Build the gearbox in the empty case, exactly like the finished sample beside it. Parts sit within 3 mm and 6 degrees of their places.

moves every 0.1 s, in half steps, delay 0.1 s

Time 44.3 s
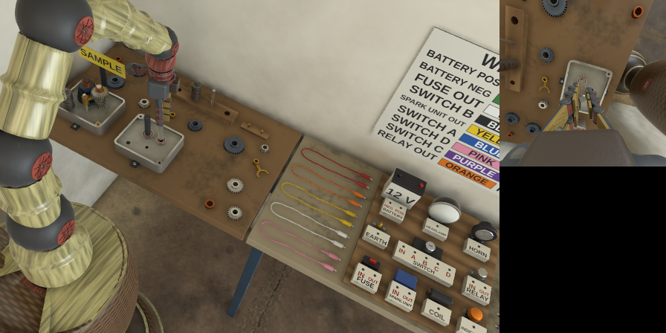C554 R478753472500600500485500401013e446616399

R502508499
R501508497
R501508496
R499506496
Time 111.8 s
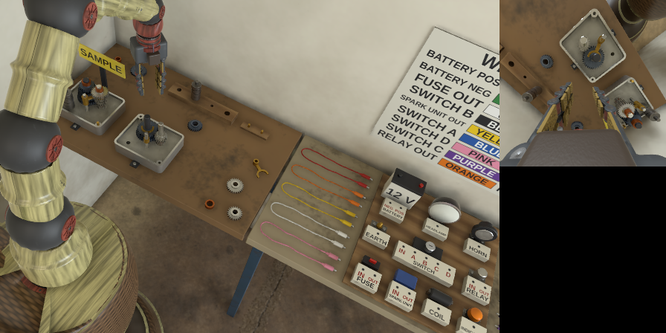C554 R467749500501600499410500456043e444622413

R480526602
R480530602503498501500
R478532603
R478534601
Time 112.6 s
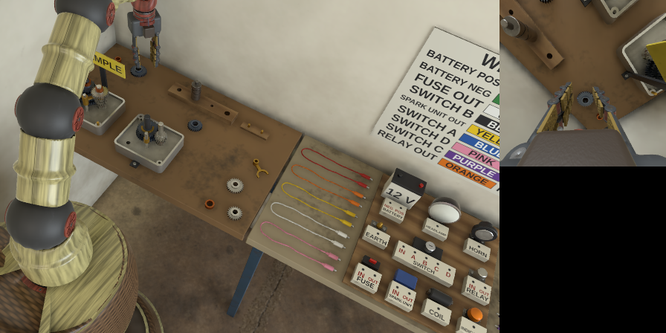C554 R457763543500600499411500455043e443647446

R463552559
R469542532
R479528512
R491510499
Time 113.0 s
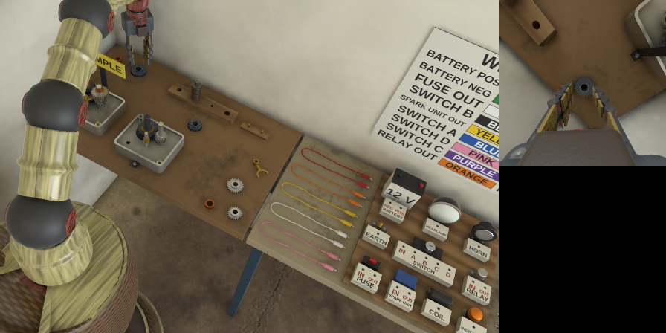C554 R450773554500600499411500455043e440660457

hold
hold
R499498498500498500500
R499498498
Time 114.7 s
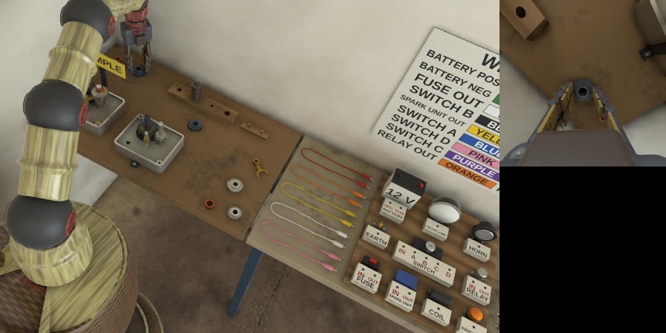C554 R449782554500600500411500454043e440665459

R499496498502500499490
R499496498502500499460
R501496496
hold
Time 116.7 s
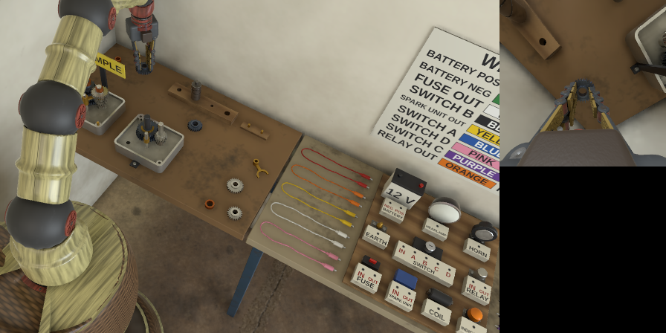C554 R457768542500600501412501453025e443650448

R522446406
R519450402498496501500
R518452399
R517452397498496501500
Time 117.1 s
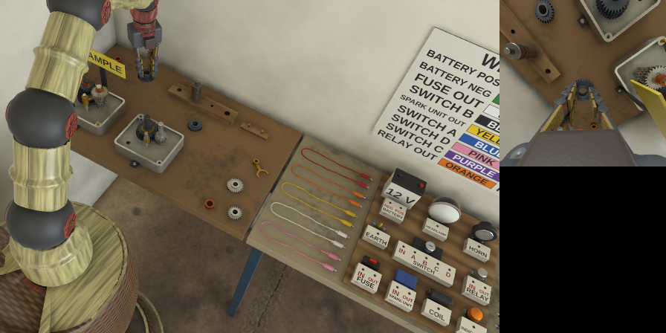C554 R461759525500600501413501451025e444638437

R515454397
R515458395497496499500
R515460395
R517464395498496501500
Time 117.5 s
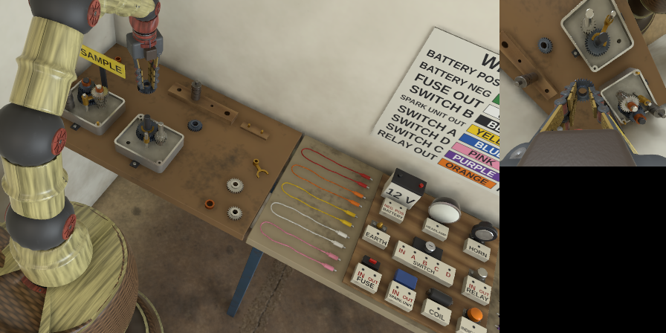C554 R464750501501600501414501449025e443623415

R517470395
R516484399498498501500
R514498411
R507512440
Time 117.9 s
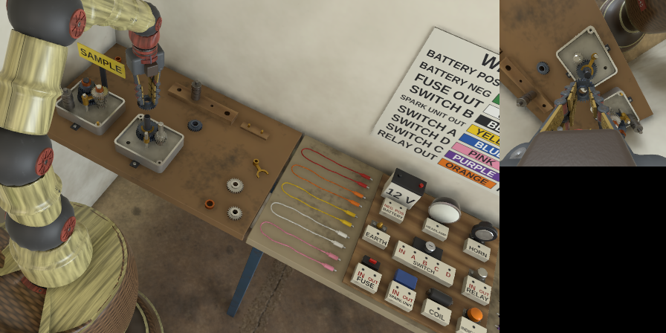C554 R467747481500600501415501448025e441616399

R505518473
R501512491
R501504496
hold
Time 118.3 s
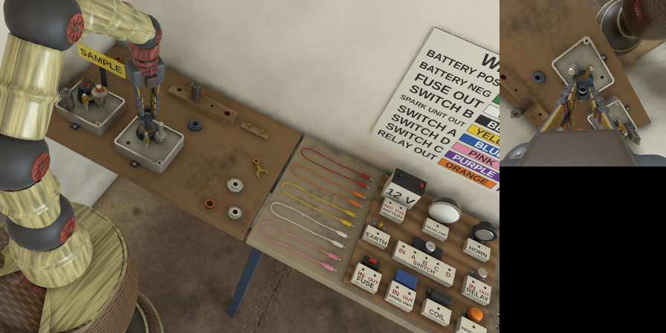C554 R467750478500600500415500448025e442617399

R501494496502498499500
hold
hold
hold
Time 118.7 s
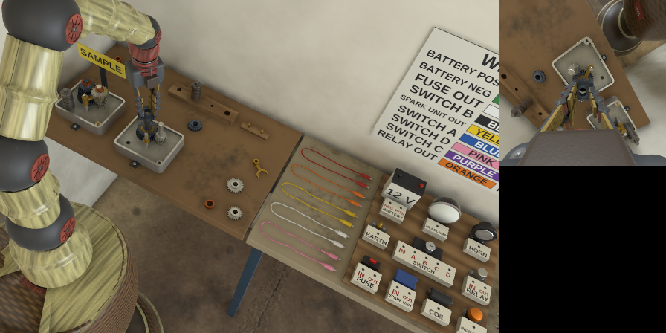C554 R467750478500600501415501447025e442616398

hold
R501504497
R499510498
R499516498
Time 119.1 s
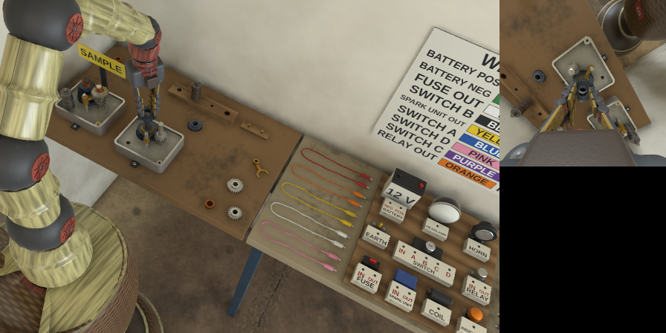C554 R467751478500600501415501447025e442617399

R499516498
R501516496
R501516497
R501516497
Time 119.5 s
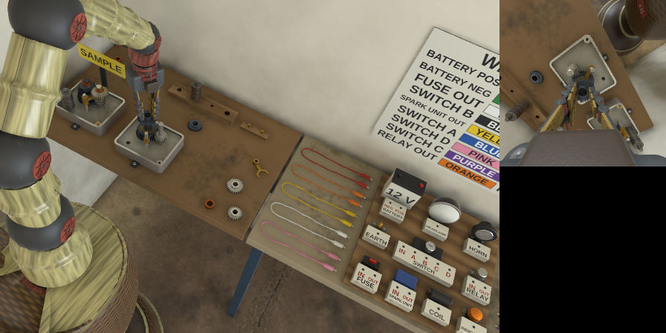C554 R467755478500600501415501447025e442618401

R501518497
R501518497
R501518497
R499516496
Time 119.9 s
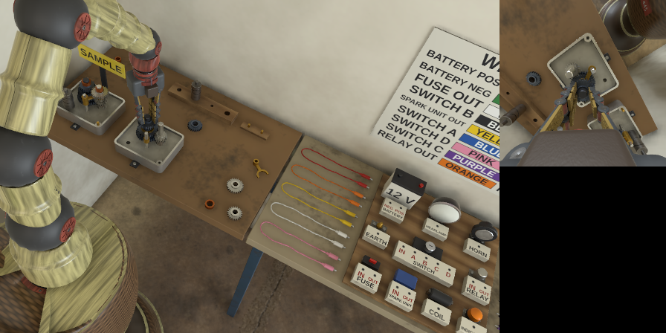C554 R467760478500600501415501447025e443620404

R499516496
R501516497
R501514497
hold
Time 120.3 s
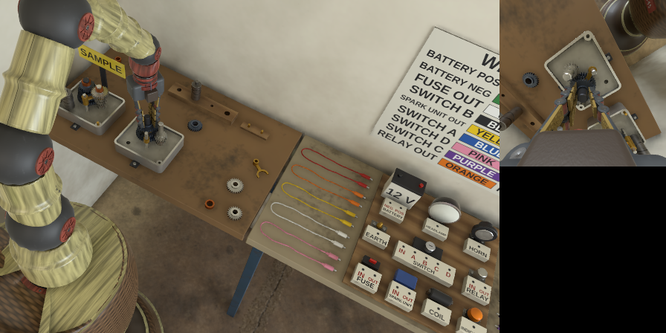C554 R467764478500600501415501447025e444621406

hold
hold
R501498497500500500510
R501498497500500500508
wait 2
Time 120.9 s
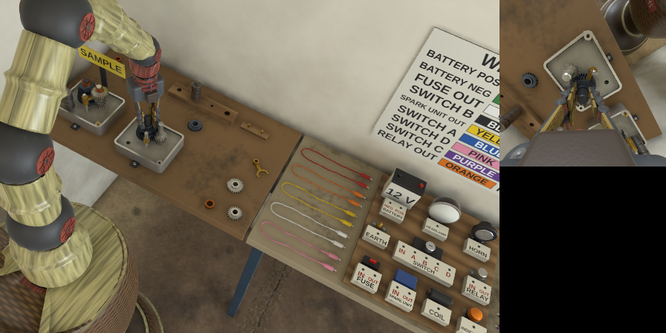C554 R467764478500600501415501447025e444622406

hold
hold
R499492496
R499480496
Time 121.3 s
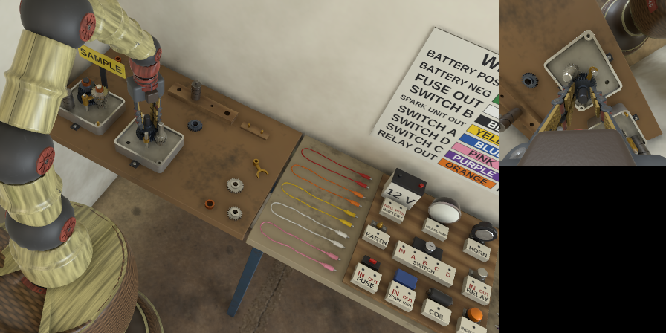C554 R467764478500600501415501447033e444622406

R501460497
R503436497
R515430488500500500510
R534442469
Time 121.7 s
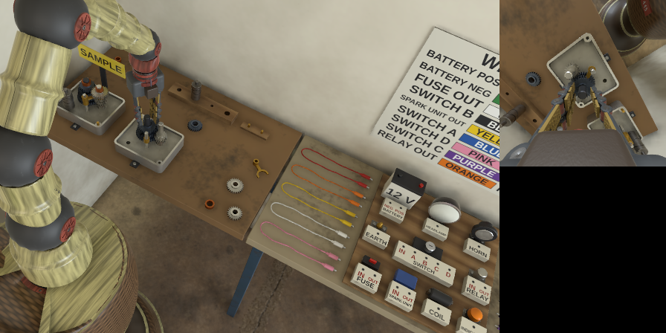C554 R467758478501600501415501447033e443619402

R556466449
R573484437500498500500
R581498430498496501500
R583506427498494501500
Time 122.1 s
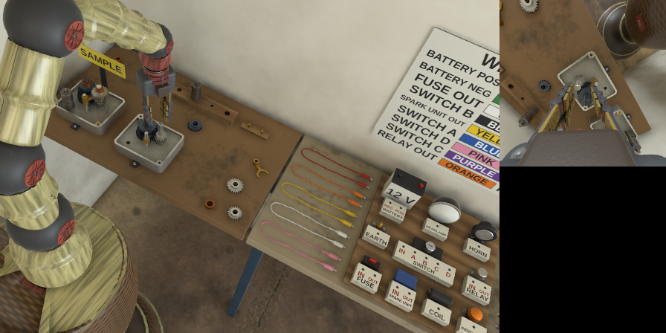C554 R477750469500600501416501446040e444615393

R585512426
R585516426499496498500
R585518426499494498500
R583520427499494498500
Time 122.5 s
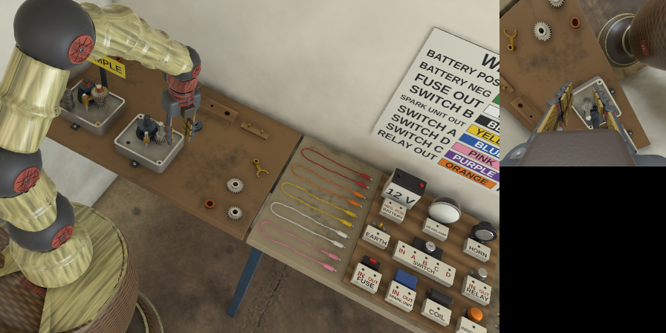C554 R495752455499600501417500444043e449615389

R583522427497494499500
R583524427
R581524428499496498500
R581528428499494498500
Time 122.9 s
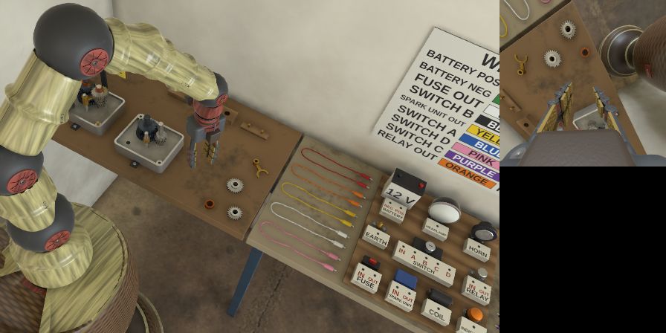C554 R514757438499600501420500441043e458617386

R580530430
R580534432499496496500
R573542437499496496500
R563548442
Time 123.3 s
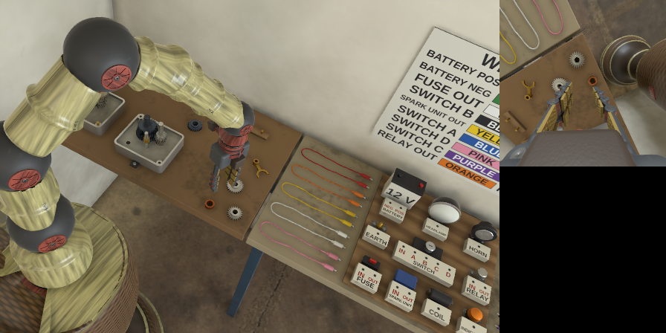C554 R528763426499600501421500438043e466620385

R547546458497498499500
R526536476
R509522490
R499508498
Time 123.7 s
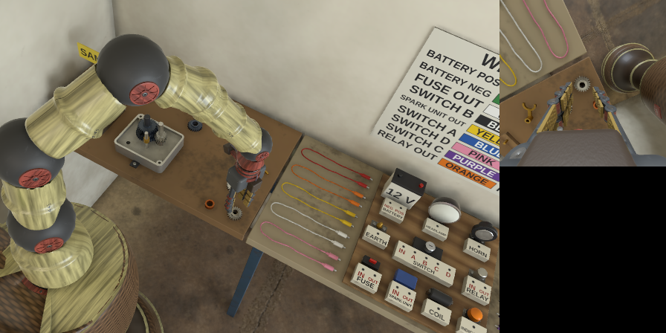C554 R539773417499600500422499437043e477626386

hold
hold
hold
hold
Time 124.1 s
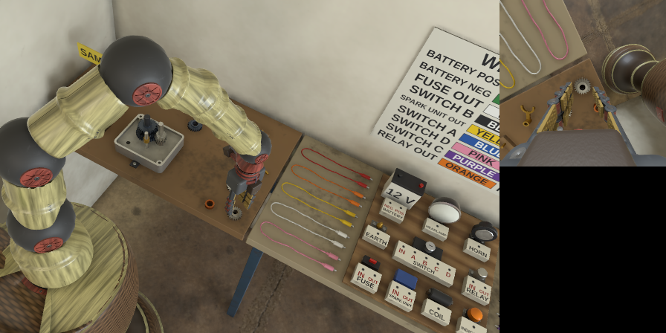C554 R539774417500600500422500437043e477626386

hold
R494498502
hold
hold
hold
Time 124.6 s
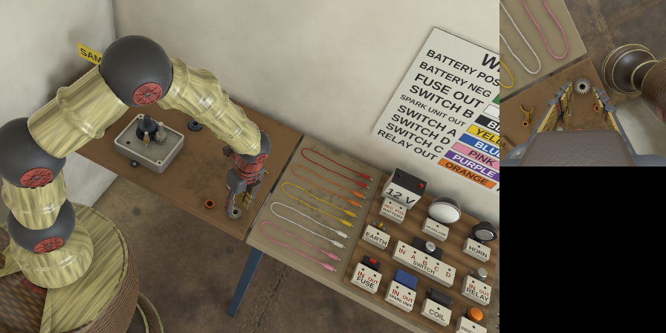C554 R538774417500600500422500437043e477626386

R497504499
R499514498
R499526498
R500530500
R498526501
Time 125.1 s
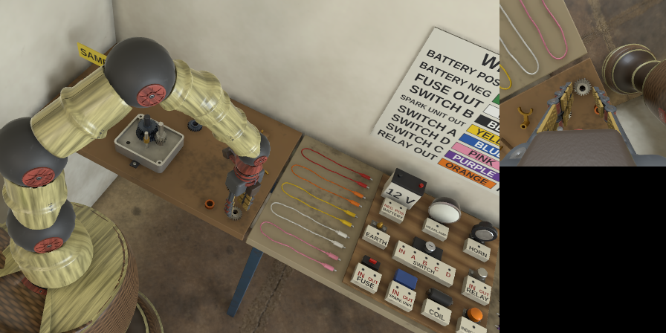C554 R539777417500600500422500437043e479628387

R496518499
R496508499
hold
hold
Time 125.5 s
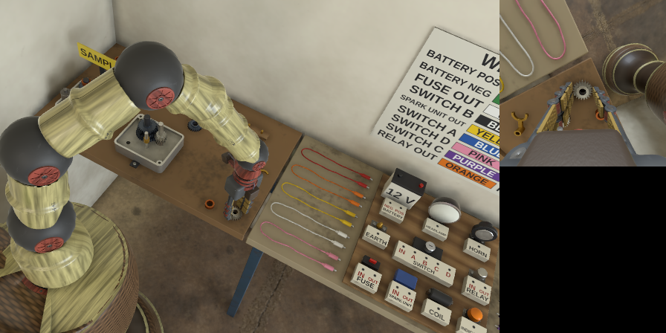C554 R539782417500600500422500437043e481630388

R497496499500500500460
R497496499500500500460
R497496499500500500460
hold
R497496499502500499460
R497496499502500499464
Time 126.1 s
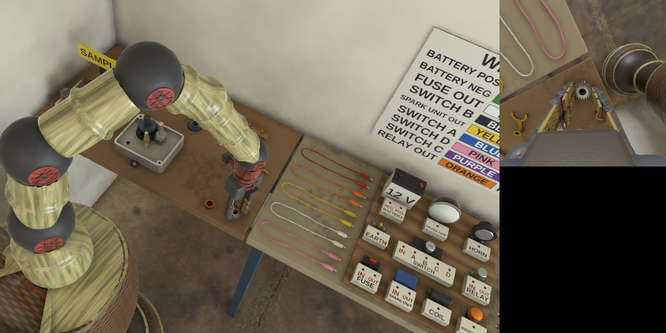C554 R539782417500600500422500437036e481630388

hold
hold
hold
hold
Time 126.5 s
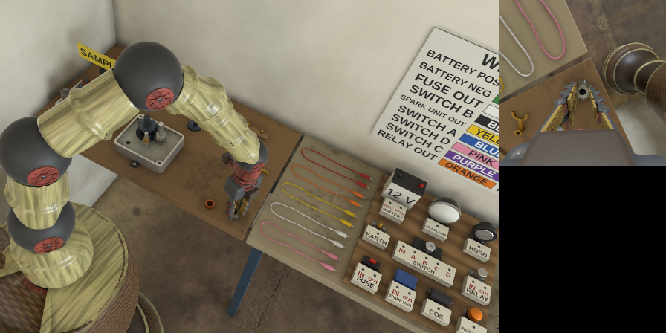C554 R539782417500600501422500437025e481630388

hold
hold
R496484501
R491470505499498498500
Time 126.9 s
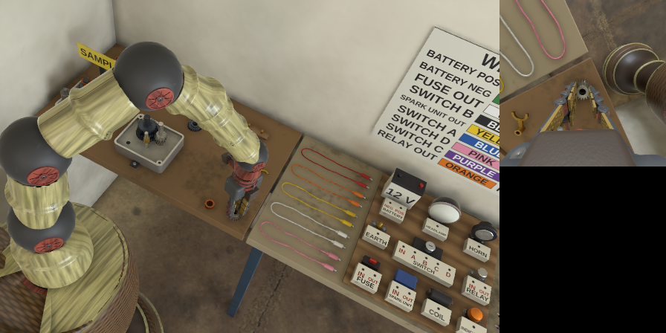C554 R539782417500600501422500437025e481630388

R477450519
R459438533500498500500
R444432551500496500500
R432436561501496502500
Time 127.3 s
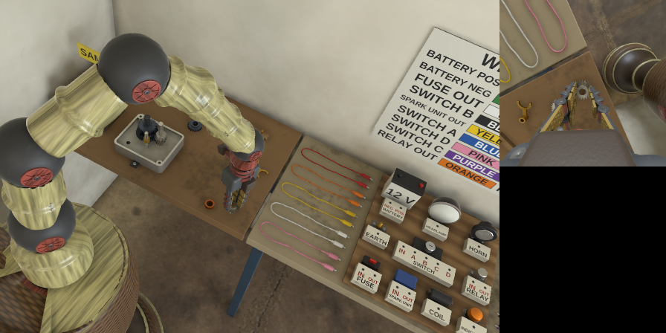C554 R535774421501600500423501436025e474625387

R425444566501494502500
R424448567501494502500
R422452567501494502500
R420454570501494502500
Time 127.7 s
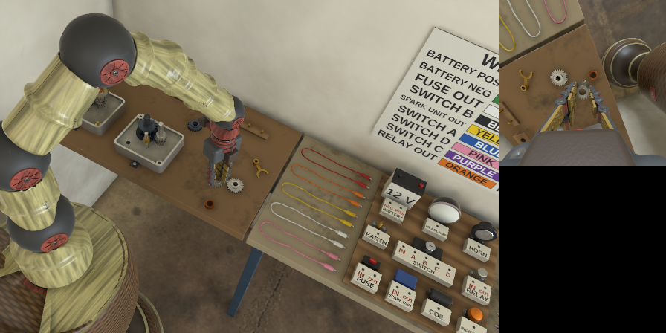C554 R518761436501600500426501433025e459618388

R420456570501494504500
R421458572503494503500
R420460570503494501500
R420462570501494502500
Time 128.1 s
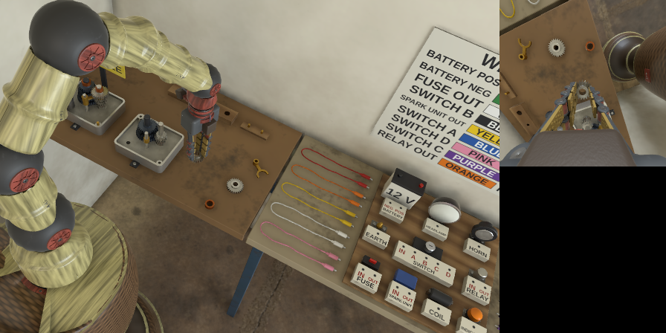C554 R502753450501600500429501430025e450615389

R419466570501496502500
R421472572501496504500
R424486569503496501500
R434498559503496501500
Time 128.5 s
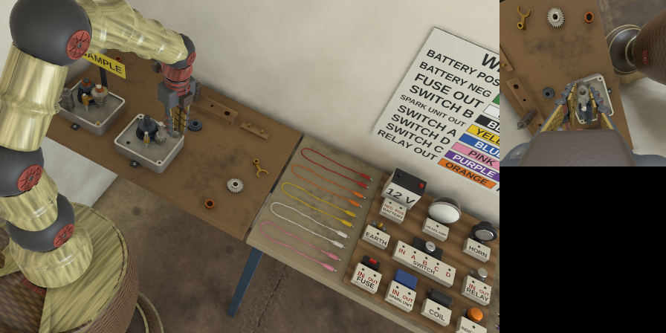C554 R488747463501600500431500428025e446614391

R454512539
R477518519
R495514504
hold
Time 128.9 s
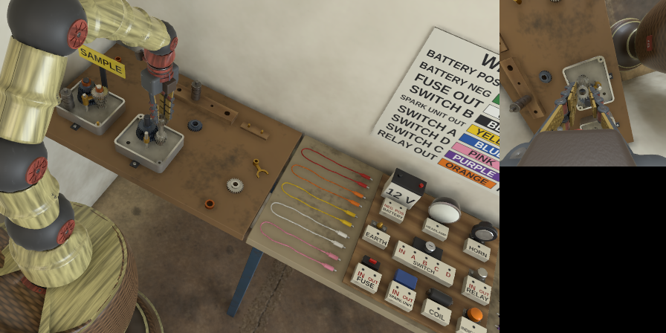C554 R478749473501600501432501426025e444616396

hold
hold
hold
R499498498
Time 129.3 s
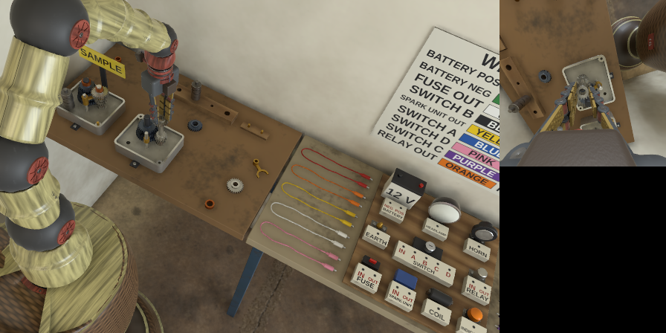C554 R478750473500600501432501426025e445616396

hold
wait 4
R502496495
hold
R502496495
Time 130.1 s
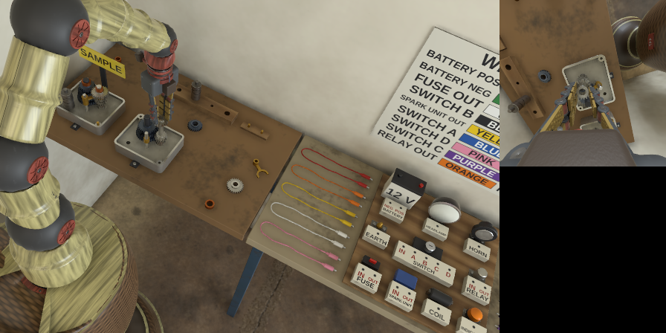C554 R478750473500600501432501426025e445616396

hold
R501496497
hold
R501502497
R499510498
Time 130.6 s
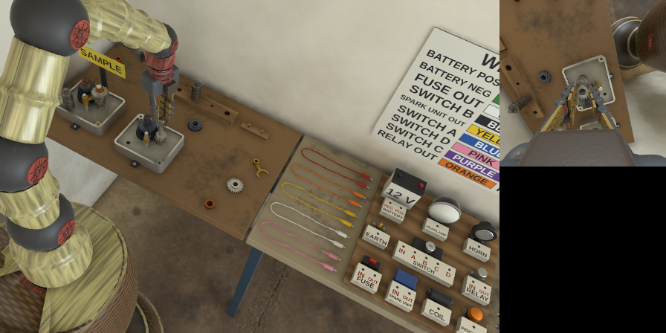C554 R478750473500600501432501426025e445616396

R499516496
R499516498
R501516497
R501516497
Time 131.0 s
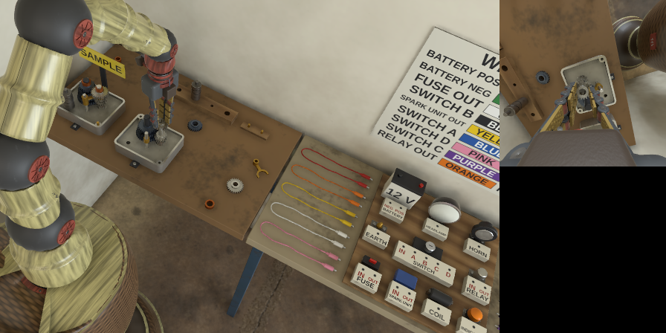C554 R478754473500600501432501426025e445617398

R501516497
R501516497
R501518497
R499518496
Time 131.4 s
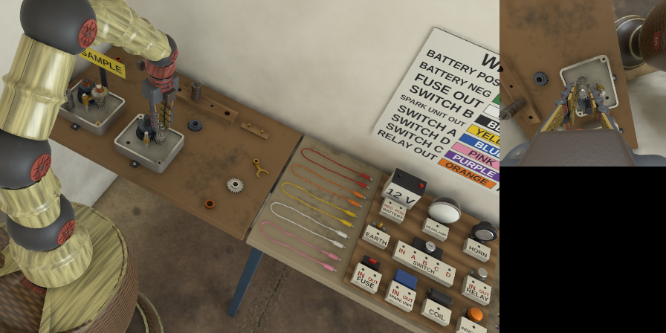C554 R478758473500600501432501426025e446619400

R499518496
R501516497
R501516497
R501512497
